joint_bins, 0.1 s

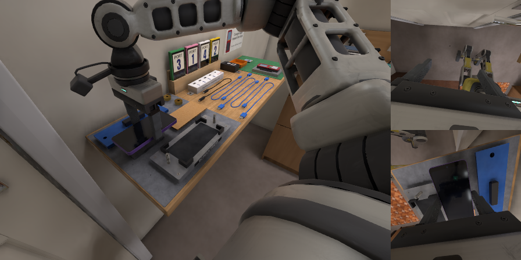R joints 122 42 -111 111 111 -84 -37, 402 -162 63, 2 -1 -100, 98 17 1, 72. L joints 10 118 36 122 141 -108 48, 230 291 221, 0 0 -100, 0 -100 0, 110. Torso joints 305. Base. Head -42 41. Camera 103 -56 305, 56 -50 -65, -67 -75 0

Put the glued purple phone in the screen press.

136 142 125 141 127 126 127 153 128 128 128 128 128 128 128 255 128 128 128 128 128 128
